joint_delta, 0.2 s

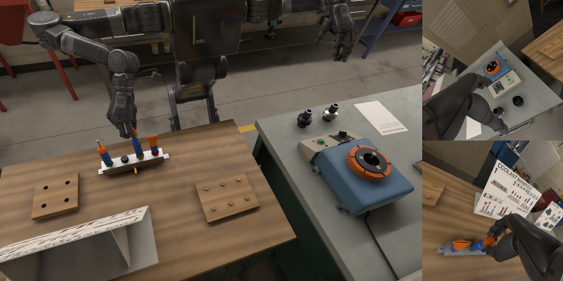R joints 112 89 -115 137 -128 77 -103, 356 -370 1034, 1 1 -100, 91 -42 0, 19, tips 15 29 124, 23 63 125, 6 62 125, -10 43 56, -22 42 51. L joints 101 86 -60 127 91 -94 41, 333 350 1224, 0 0 -100, -100 0 0, 96, tips 15 12 123, 21 -106 124, 4 -106 125, -13 -107 122, -28 -104 102. Torso joints 361. Base. Camera 917 -317 1640, -57 25 -78, 33 94 6

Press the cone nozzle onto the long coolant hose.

R496499498500494501506485t500511497i500496499m500495498r499500499l500500500 B500500500
